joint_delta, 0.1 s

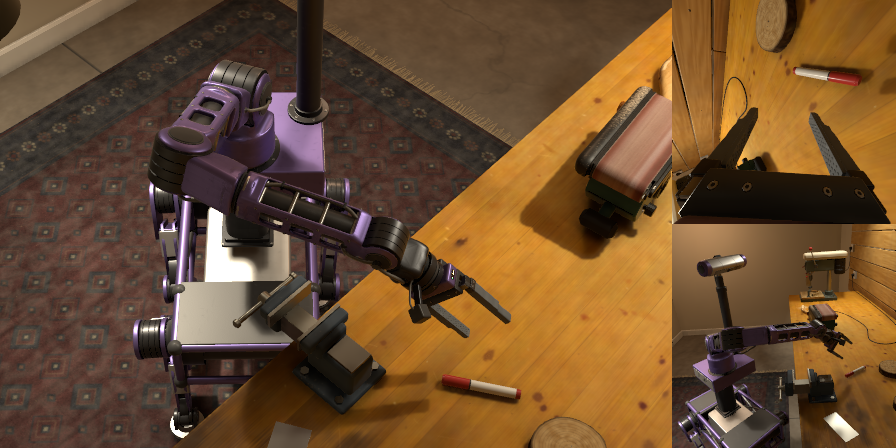R joints -160 -65 -97 94 -59 34 -99, 528 415 114, 18 72 -67, -16 -65 -74, 75. Torso joints 61. Camera 1358 86 1404, -63 6 -78, 4 100 4

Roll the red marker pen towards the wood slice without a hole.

R503505508500506507500504
